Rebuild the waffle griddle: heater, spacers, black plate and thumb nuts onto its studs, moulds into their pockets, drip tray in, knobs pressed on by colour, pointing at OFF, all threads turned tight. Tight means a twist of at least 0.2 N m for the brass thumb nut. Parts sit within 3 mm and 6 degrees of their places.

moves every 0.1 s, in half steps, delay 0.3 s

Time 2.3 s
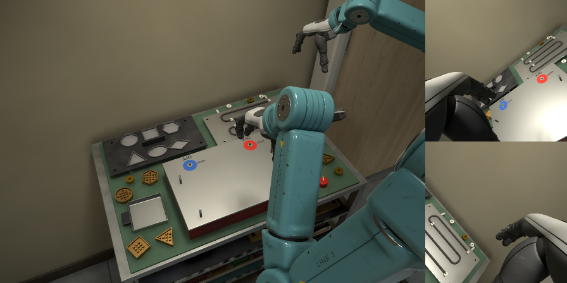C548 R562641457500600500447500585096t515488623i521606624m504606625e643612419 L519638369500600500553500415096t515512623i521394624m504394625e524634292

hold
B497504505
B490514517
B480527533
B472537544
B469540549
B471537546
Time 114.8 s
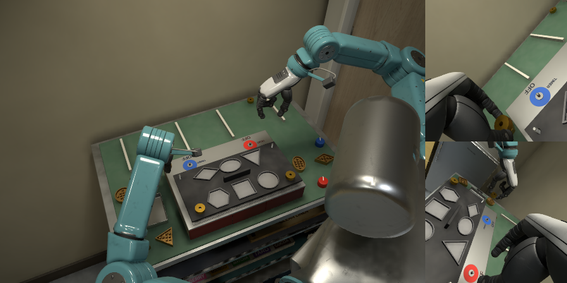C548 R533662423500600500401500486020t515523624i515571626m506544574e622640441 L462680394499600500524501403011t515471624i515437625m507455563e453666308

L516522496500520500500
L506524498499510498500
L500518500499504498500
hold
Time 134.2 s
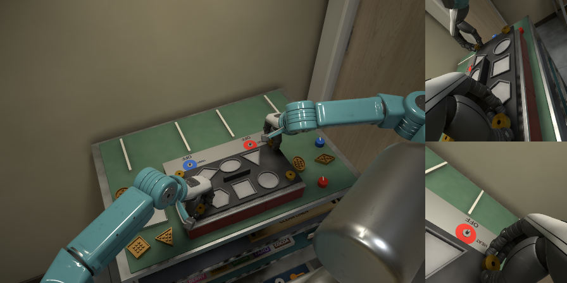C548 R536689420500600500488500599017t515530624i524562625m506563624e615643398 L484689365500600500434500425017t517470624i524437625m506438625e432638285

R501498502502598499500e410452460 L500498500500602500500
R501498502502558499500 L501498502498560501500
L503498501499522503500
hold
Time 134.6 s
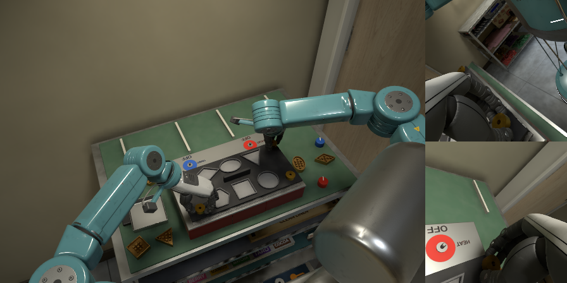C548 R536689421500600499561501579017t515530624i524562625m506563624e595635393 L484689365501600500400501492017t516469624i524437625m506438625e434643298

hold
R502498499500496500500t502513497i499493498m500496499 L502498499499496503500t499488496i499506498m500506498
R504498500500486500500t500503500i500498500m500499500 L502498499499486503500t500497499i500502499m500501499
R503498501500450500500t500499500i500501500m500501500e545482511 L500498500499450503500t500501500i500499500m500499500
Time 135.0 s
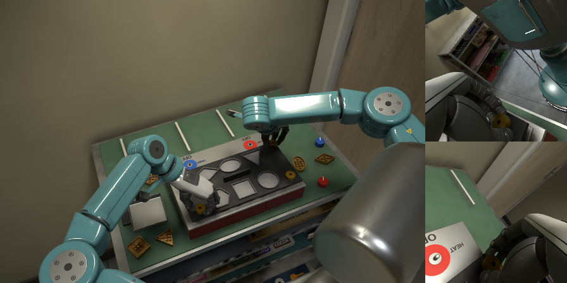C548 R536689421500600500573500568017t515530624i524562625m506563624e588633390 L484689365500600500400500509017t516470624i524437625m506438625e436643305

R503498501500412500500t499499500i500502500m500502500 L500498500499412503500t500501500i500498500m500499500
R502500499500392500500t499499499i500503500m500503500e595478519 L500498500500394500500t500502500i500498500m500498500
R502500499500390500500t499499499i500503500m500503500 L500500500500394500500t500502500i500498500m500498500
R500500500498396501500t499498499i500503500 L500500500502400499500t500503500i500497500m500497500
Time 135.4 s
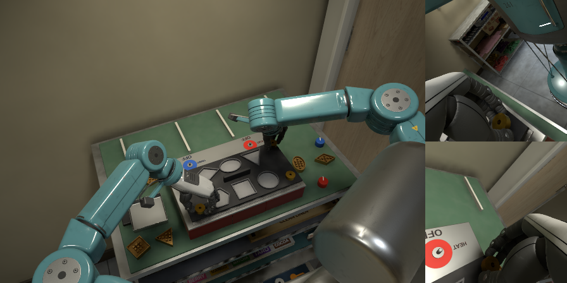C548 R536689421500600500555500584021t516528625i524563626m506564625e592631391 L484689365499600500401499484020t516471624i524436625m506436625e435643301

R500500500498402501500e590514511 L502498499502404499500
R499502498501404502500t500499500 L502500499502406499500
R499500498501406502500i500502500m500501500 L500500500500406500500m500499500
R500500500500406500500e558522501 L501500502500406500500e507490529
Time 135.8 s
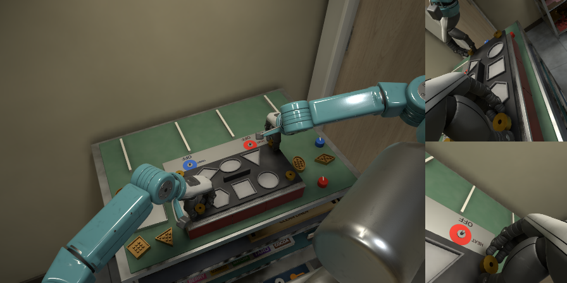C548 R537689421500600500483500598026t515526624i524567626m506567625e612629395 L484689365499600500438499421026t516474624i524433625m506433625e432641287

R500500500500408500500m500502501 L501500502502408499500i500499500m501499500
R500500500499410503500 L501500502502410499500
R500500500498410501500 L501498502502410499500
R499500503500410500500m501500500e489558511 L501500502500410500500e535466587
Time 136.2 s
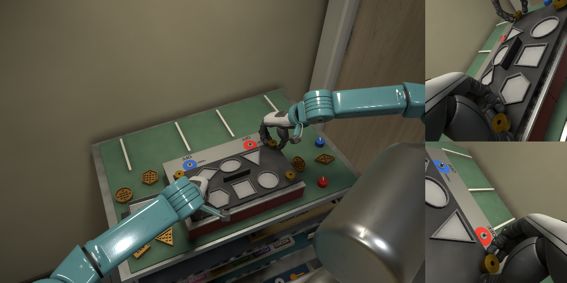C548 R537689421501600500424500565028t515525624i524569626m506568625e626633396 L484689365499600499501499400028t516475624i524432625m506432625e432638287

R500500500502408499500e468570512 L499500503500408500500e547460589
R500502500502400499500 L500500500500400500500e558458591
R501502502500392500500 L502500499500392500500e573438584
R500500500500388500500 L500500500501388502500e590420573
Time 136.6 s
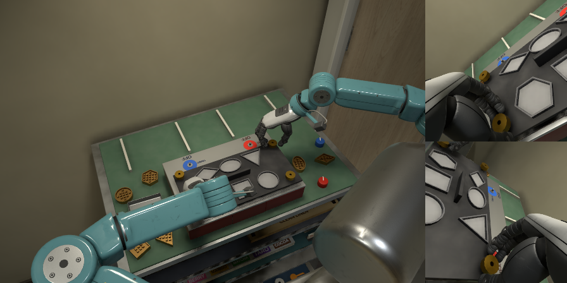C548 R536688421500600500400500507029t515525624i524569626m506569626e628642397 L484689365500600499561500421029t516475624i524431625m507431625e437633303

R499500498501398502500 L498498501501398502500e584426551
R499500498501436502500 L500498500501438502500
L500500500500478500500
hold
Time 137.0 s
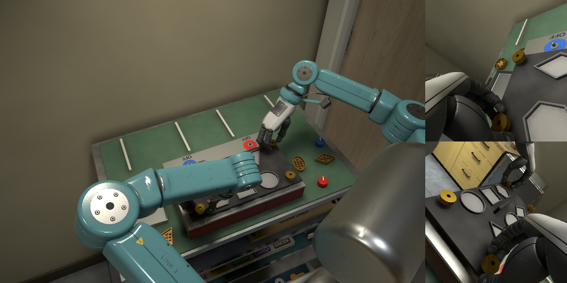C548 R537689421500600499424499435029t515525624i524569626m507569625e612650398 L484689365499600499599501486029t516475624i524431625m507431625e452621320

hold
R500500500
Rt500499501i499498500m500499500 Lt500499500m500501500
R500500500501500497500t500504501i499494500m500495500 L500500500502500499500t500495500i500504500m500505500
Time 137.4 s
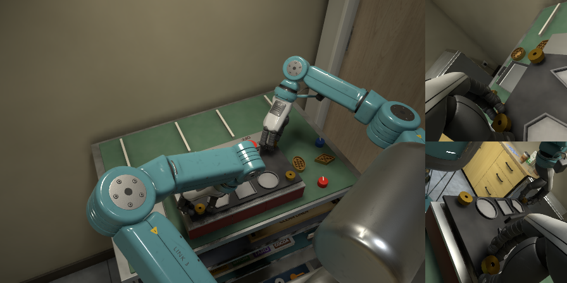C548 R536689421499600499437499422029t515525624i524569626m507569625e602649397 L484689365499600499600501505029t516475624i524431625m507431625e458616323

R498502501
Rt500506500i500494500m500495500 L498500501501500497500t499495500i500504500m500505500
R500500500502504499500t500503499i500499499m500499499 L498500501499504498500t499500500i500504500m500504500
R500500500502530499500t501510497i500496498m499496498 L498502501500530500500t500496499i499501500m500502499
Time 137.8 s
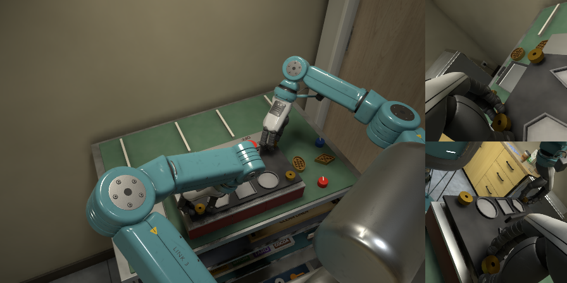C548 R536689421500600500437500422025t515526625i524566626m507566626e602649397 L484689365499600500600501504025t516473624i524433625m507434626e458616323

R501500502502570499500t502517494i499492497m499493496 L500502500500570500500t501488497i499504499m499505498e470494460
R500500500501598502500t503521493i498490497m499491496 L502500499500598500500t502479493i498507497m499508496
R500498500501608502500t502519494 L499500498500606500500t502478493i499508497m499509496
R500498500499606503500i498489497m500491497 L498500501502604499500t501479493i499509497m500510496e437526413
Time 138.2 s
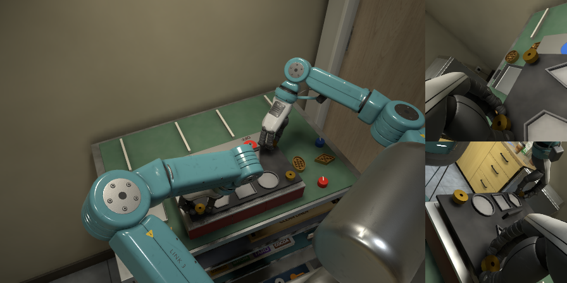C548 R536689421501600501426502433019t515529624i524563625m506564625e604650397 L484689365500600500599500489021t515472625i524436625m507437625e456617322

R500498500499600503500 L498498501502598499500
R500498500501594502500e533456492 L498498501500594500500
R498498501501594502500 L498500501500594500500
R500498500501594502500e491482499 L498498501502594499500
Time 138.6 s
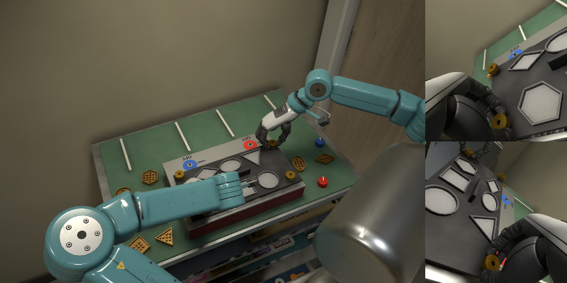C548 R536689421502600501400502502017t515531624i524563625m506563625e625648398 L484689365500600500565500424018t517470624i524437625m506437625e445619307

R498498501501592502500 L498500501502590499500
R498498501501588502500 L498500501500586500500
R498498501501586502500 L498498501500584500500
R501498502501586502500 L499498503500584500500
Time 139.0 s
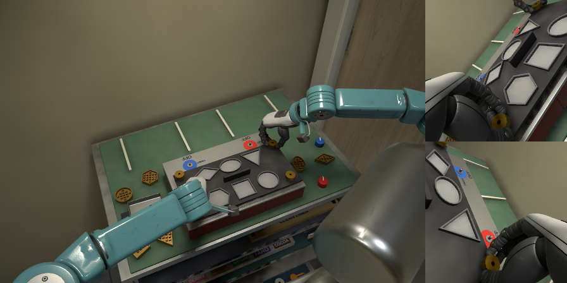C548 R536689420501600501423501564017t514531624i524563625m506563625e628641397 L484689365500600500503500400018t517470624i524437625m506437625e435628289

R501498502500586500500e426482496 L501498502500586500500t499481493e491542516
R498500501500590500500e417474491 L501500502500590500500e496554534
R498500501500600500500 L498500501499600498500e502546555
R501498502500610500500e402484478 L501498502500610500500
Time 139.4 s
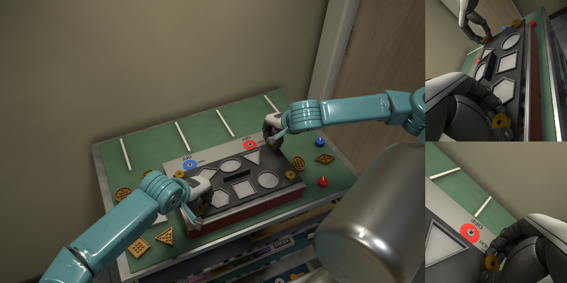C548 R536689420500600501475500597017t514530624i524563625m506563625e618639397 L484689365500600500445500416018t517470624i524437625m506437625e433634284

R500500500500612500500e397472466 L501500502500614500500
R500500500502596499500e416478466 L501498502499598498500
R500498500502554499500 L503498501497556499500
hold
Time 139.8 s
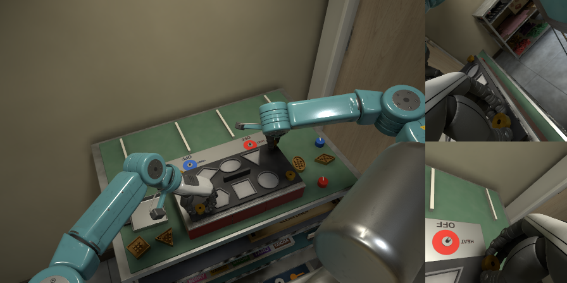C548 R536689420501600500537500593017t514530624i524562625m506563625e599635394 L484689365500600501406500465017t516469624i524437625m506437625e433643294

L502498499
hold
R502498499501498502500t502512497i499494498m500495498 Lt499489497i499506499m500506498
R503498501501494502500t500502500i500499500m500499500 L504498499499496503500t500498500i500501500m500501500
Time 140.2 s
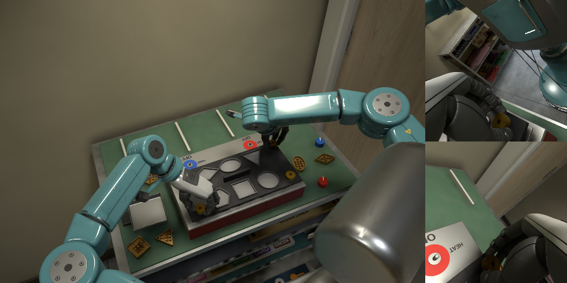C548 R536689420501600500574499568017t514530624i524562625m506563625e588633390 L484689365501600500400501509017t516469624i524437625m506437625e436644305

R503498501499476503500t500499500i500501500m500501500 L504498499499476503500t500501500i500499500m500499500
R501498502500438500500t500499500i500502500m500502500e556478513 L502498499501436502500t500501500i500498500m500498500
R500500500500406500500t500499500i500502500m500503500 L500500500501404502500t501501500i500497500m500498500
R501500497500394500500t499499499i500503500m500503500 L501498497500394500500t501501500i500497500m500497500
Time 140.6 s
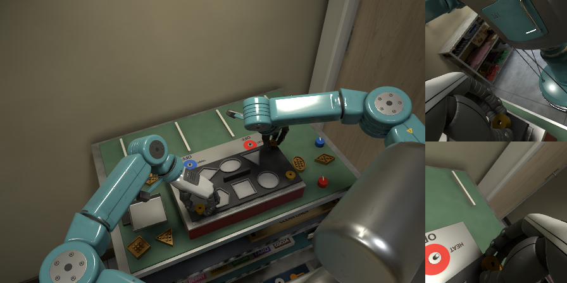C548 R536689421500600500571500570019t514529625i524563625m506563625e589633390 L484689365500600500400500506020t516471624i524437625m506437626e436644305

R502500499500394500500t499498499i500504500m500503500e598496516 L502498499502396499500t501502500i500497500e490482433
R500500500500398500500i500503500 L501500502502400499500i500499500
R500500500500404500500 L502500499501404497500
R500502500498406501500i500501500m500501500e577518505 L500500500501406497500m500498500
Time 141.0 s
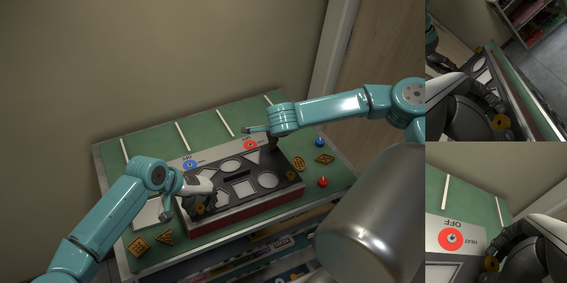C548 R536689421500600500513500599024t515527624i524566625m506566625e603630394 L484689365498600499418498443024t516473624i524433625m506434626e432643292

R501502502498406501500t501500500 L498500501500406500500t499501500i500499500
R502500499500408500500t501500501 L501500502500406500500
R500500500501410502500e530520501 L501498502502408499500e513486557
R501500502500410500500e519530504 L499498503502410499500
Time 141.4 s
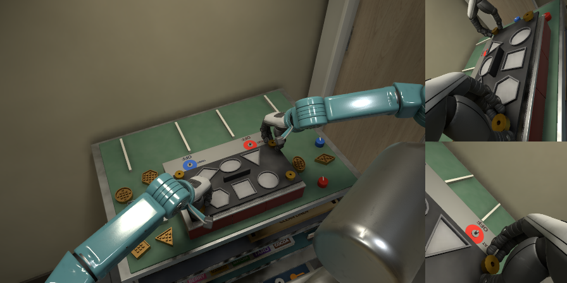C548 R536689421500600500446500584028t514525624i524568625m507568625e621632396 L484689365499600499473499404027t516474624i524433625m506432626e432640285

R501500502500410500500 L498500501502410499500
R501502502500410500500e483572513 L501500502500410500500e540464588
R501500502500406500500e460574513 L503500501500406500500
R500502500500398500500 L501500502500398500500e565450591
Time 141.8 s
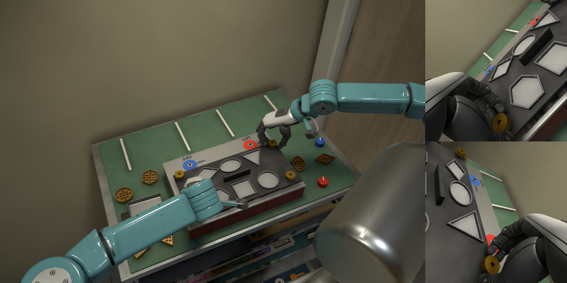C548 R536689420500600500406500533028t515525625i524568625m507568625e629637396 L484689365500600499538500407028t516475624i524432625m506431626e434636295

R500502500502390499500 L500502500500392500500e580430581
R499498498503386501500 L500498500501388502500e589416565
R499500498500408500500 L499498498501408502500e573440545
R497500499500450500500 L498498501501450502500
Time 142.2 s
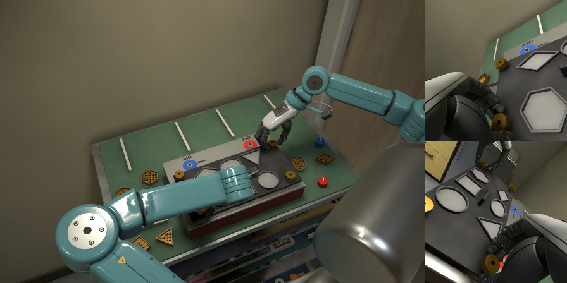C548 R536689421500600500406500465028t515525625i524568625m507568625e622650398 L484689365500600499589500454029t516475624i524432625m506431626e444629313

L500500500
hold
hold
hold
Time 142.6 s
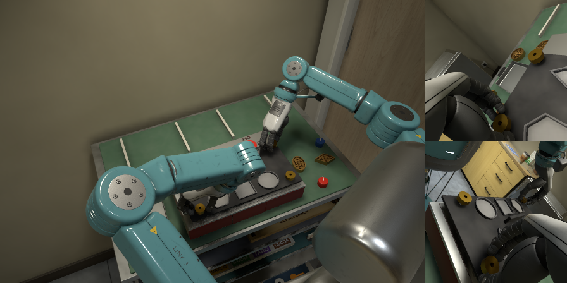C548 R536689420499600499437499422028t515525625i524568625m507568625e602650397 L484689365499600500600501505029t516475624i524432625m506431626e458616323

R501500502501500497500t500503500i500498500m500498500 L497502499501500497500t499498500i499501500m500503499
Rt500506500i500495500m500495500 Lt499495500i499504500m500506499
R498500501502502499500 L498502501501502497500m500505500
R501500502502512499500t500505500i500495500m500495500 L498500501499512498500t500495500i500504500m500504500
